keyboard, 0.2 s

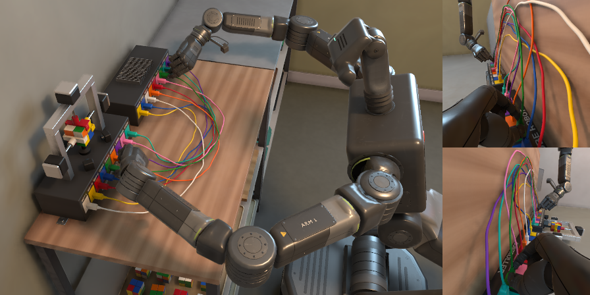R -170 882 1254, -78 63 -2, 3 0 -100, 0, tips 15 39 123, 15 60 126, 7 45 63, -10 42 56, -22 42 51. L -271 886 812, -70 62 35, -45 0 -89, 0, tips 15 -40 123, 18 -62 127, 7 -44 63, -10 -42 57, -22 -41 51. Base. Camera 930, 0 70 71, 100 0 0

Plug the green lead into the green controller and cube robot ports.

L> ring 0 -1 -1
